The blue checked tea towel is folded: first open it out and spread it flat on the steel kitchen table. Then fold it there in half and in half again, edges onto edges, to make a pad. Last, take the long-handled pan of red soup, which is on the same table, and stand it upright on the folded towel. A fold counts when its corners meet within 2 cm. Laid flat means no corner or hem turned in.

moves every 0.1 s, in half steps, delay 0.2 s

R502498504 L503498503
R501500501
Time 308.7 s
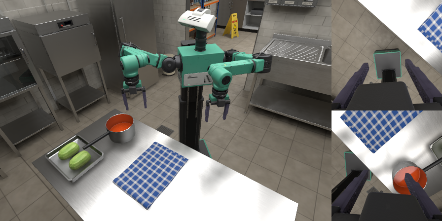C537 R459639440500600500401500487080e444591512 L558653429500600500401500487080e619599473

R501502499497502500500
R500508492494504500500
R498516482492506500500e493518496
R499524472486508501500e490528493
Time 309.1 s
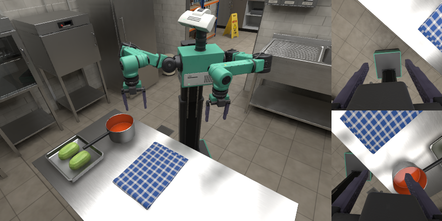C537 R459639439500600499401500488080e444591512 L558653429500600500401500487080e618599473

R501530463482510499500e488534495
R507534454479510499500e490536490
R516536444474508498500e490544488
R527538435469508495500e491550483
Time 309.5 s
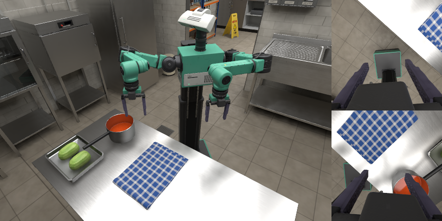C537 R459645431500599488400500494080e442596511 L558653429500600500401500487080e618599473

R545536428466506493500e492556479
R568528418461502489500e496558472
R596518414457496485500
R627502416453490481500e506564459
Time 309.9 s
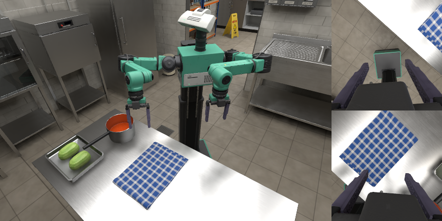C537 R466654416503594466400503499080e440607508 L558653429500600500401500487080e619599473

R660484425448482476500e513562457
R682468440448476474500e519554453
R680468459452474475500e526546448
R652484472458474483500e527544457
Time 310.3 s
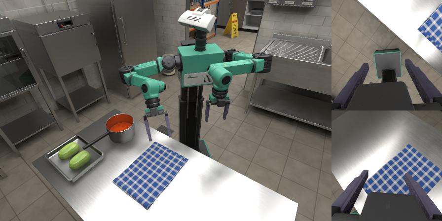C537 R495654399520576438402516487080e442620499 L558653429500600500401500487080e619599473

R612516479464478494500e527544465
R580550487470482505500e525540474
R569574499475482512500e525540479
R573584513475476518500e525540482 L500498503
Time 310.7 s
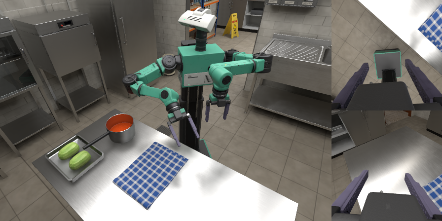C537 R521652392537556426407518468080e448630489 L558653429500600500401500487080e618599473

R585576529471468519500e525538485
R596542535461456518500e524532486
R602484532444442519500e519520488
R593432523432432524500e514508488
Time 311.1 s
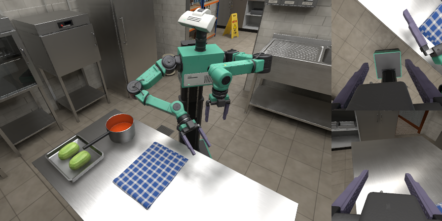C537 R540670395547544424416496446080e453638485 L558653429500600500401500487080e618599473

R570410521427430528500e508496488
R546420527430432534500
R527450533434436542500e504492490
R510480534441440549500e504494490
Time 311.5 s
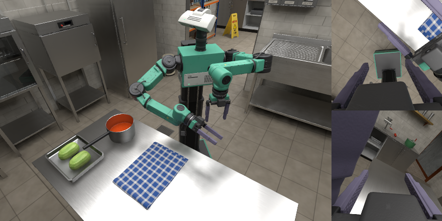C537 R558658400576522438454451426080e456640482 L558653429500600500401500487080e618599473

R488512530451446556500e505494488
R470536524461452559500e505492488
R457554517474456560500e509490484
R450568516488464560500e515488478
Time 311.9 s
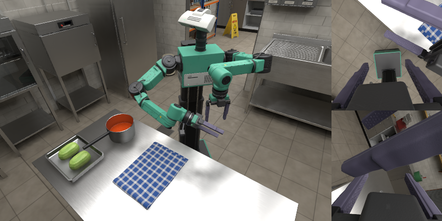C537 R560656406587531461503419442080e456638481 L558653429500600500401500487080e618599473

R445574515502472559500e519486474
R440574512512482560500e523480467
R435566508518490560500e528480464
R429554505519498559500
